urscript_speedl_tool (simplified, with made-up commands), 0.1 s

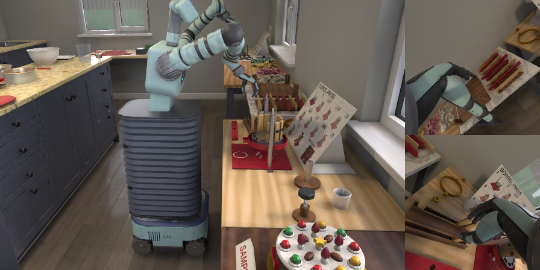R 228 438 1568, 0 100 -1, 96 0 -28, 30, tips 12 18 105, 18 61 105, 3 60 105. L 189 201 2045, 0 100 0, -100 0 6, 81, tips 13 10 103, 18 -89 104, 3 -90 105. Base. Camera 629, -1 39 92, 100 2 0

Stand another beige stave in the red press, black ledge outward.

right: speedl(in_tool([0.221, 0.103, 0.069, 0.02, 0.00, -0.80]), a=5)
right: rq_move(161)
right: set_thumb([0.000, 0.000, 0.000])
right: set_index([0.000, 0.000, 0.000])
right: set_middle([0.000, 0.000, 0.000])
left: speedl(in_tool([0.000, 0.000, 0.000, 0.00, 0.00, 0.00]), a=5)
left: rq_move(0)
left: set_thumb([0.000, 0.000, 0.000])
left: set_index([0.000, 0.000, 0.000])
left: set_middle([0.000, 0.000, 0.000])
set_base([0.000, 0.000, 0.00])
